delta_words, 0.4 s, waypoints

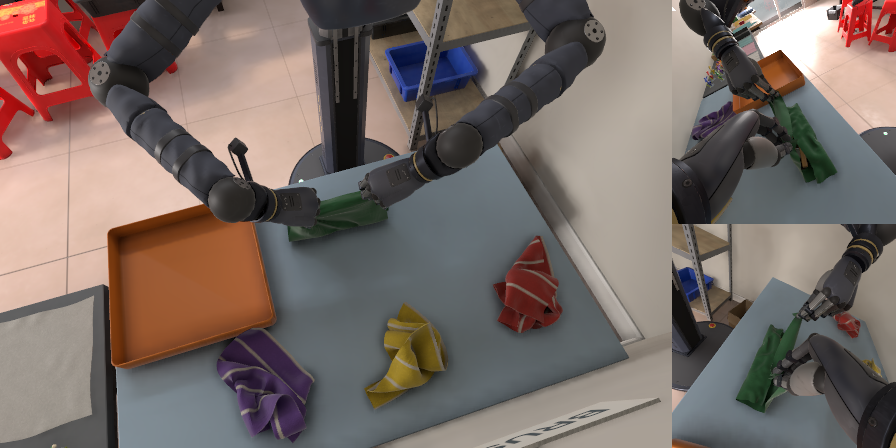R -98 720 399, -7 97 25, 98 2 20, 0, tips 15 39 126, 23 52 126, 6 50 127, -10 43 56, -22 42 51. L 69 706 436, -7 97 24, 96 0 29, 0, tips 20 -53 122, 23 -69 125, 6 -54 124, -10 -43 56, -22 -42 50. Base. Camera 847, -3 89 45, 100 3 0

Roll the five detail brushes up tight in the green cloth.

R left 1 up 2 away 5 tipnear 1t502519493i498492497m499490495r500500500l500500500 L left 2 up 3 away 7 tipaway 0t497493497i500503499m500505497r500500500l501501501 B500500500
